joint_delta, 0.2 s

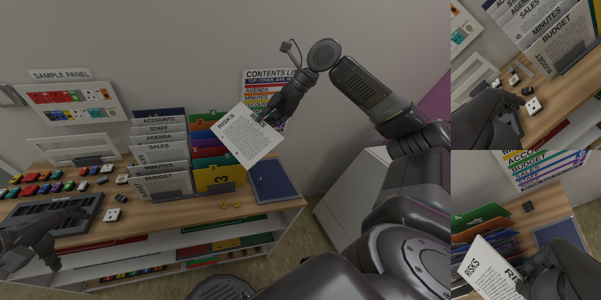R joints 87 75 -59 101 106 -93 101, 424 -319 323, -1 83 -56, 45 -50 -74, 0, tips 16 40 124, 21 54 126, 4 51 124, -12 48 121, -27 49 110. L joints 72 84 -75 137 63 -58 40, 360 268 144, 0 0 -100, -94 34 0, 96, tips 15 12 123, 21 -106 124, 4 -106 125, -13 -107 122, -28 -104 102. Torso joints 331. Base. Camera 75 -35 580, 67 -31 -67, -41 -91 1

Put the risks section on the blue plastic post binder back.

R446587507459581522483500t503536480i497474487m500494497r501494498l500500500 L500500500500499500500500 B500500500
